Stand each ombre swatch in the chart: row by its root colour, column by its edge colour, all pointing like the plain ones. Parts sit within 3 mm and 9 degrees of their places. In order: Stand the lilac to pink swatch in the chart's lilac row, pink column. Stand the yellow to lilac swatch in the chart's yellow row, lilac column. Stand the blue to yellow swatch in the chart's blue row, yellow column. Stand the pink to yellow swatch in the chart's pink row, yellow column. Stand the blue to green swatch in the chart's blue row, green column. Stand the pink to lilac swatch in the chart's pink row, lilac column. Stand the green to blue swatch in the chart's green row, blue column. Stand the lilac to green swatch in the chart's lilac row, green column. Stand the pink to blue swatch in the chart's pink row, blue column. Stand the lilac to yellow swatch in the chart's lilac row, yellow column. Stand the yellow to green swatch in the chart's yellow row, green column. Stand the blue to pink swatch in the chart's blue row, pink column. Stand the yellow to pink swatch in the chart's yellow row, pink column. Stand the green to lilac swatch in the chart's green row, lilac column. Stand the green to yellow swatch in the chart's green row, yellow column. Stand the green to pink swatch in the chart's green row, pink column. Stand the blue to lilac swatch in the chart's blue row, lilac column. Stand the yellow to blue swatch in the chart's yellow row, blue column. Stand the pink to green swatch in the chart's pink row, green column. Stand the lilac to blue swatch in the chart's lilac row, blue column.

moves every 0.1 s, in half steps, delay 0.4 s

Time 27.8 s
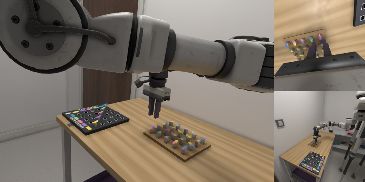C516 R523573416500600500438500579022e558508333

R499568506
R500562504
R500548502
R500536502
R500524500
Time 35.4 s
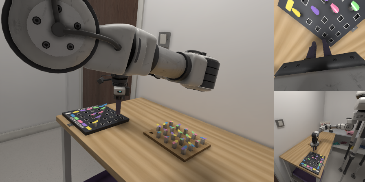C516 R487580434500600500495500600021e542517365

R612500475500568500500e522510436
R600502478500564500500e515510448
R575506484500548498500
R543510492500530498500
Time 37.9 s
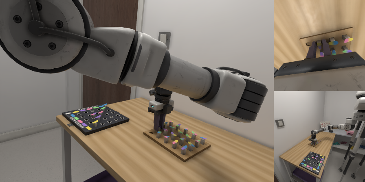C516 R531591424499600500578500562021e554524336

hold
R500484500
R498468500500502500500
R492452501500510498500
R480450500500520500500
R454454503500534500500
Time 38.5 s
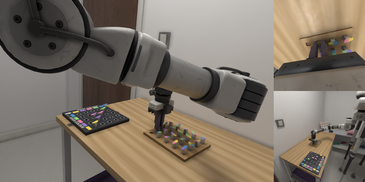C516 R531591424499600500578500562011e554524336

R426466503500548500500
R394480505500558500500e482520540
R376492506500564500500
R366500506500566500500
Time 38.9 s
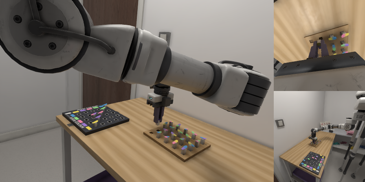C516 R528582424500600500584500555011e554521337

R368500505500568500500
R366500505500568502500
R366500507500568502500
R366500506500566500500
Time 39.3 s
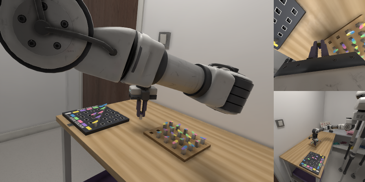C516 R507578425500600500598500517011e551523344

R370500505500566500500e444500580
R386504505502564500500e447496570
R406508505502558500500
R436518502500544502500
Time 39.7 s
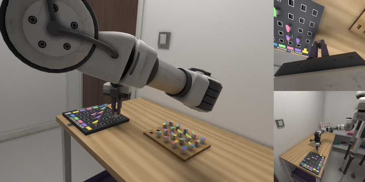C516 R480578426500600500596500471011e543529358

R464528502500528502500
R486534501500514502500
R496532500
R500522500
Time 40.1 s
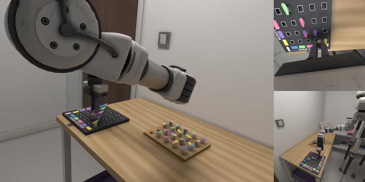C516 R458579427500600500576500435011e531530373

hold
hold
hold
hold
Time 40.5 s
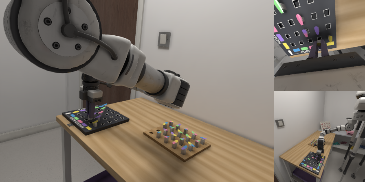C516 R455586427499600500569500428011e528534374

R502506500
R502514500
R502520500
R502520500
R500518500
R500516498
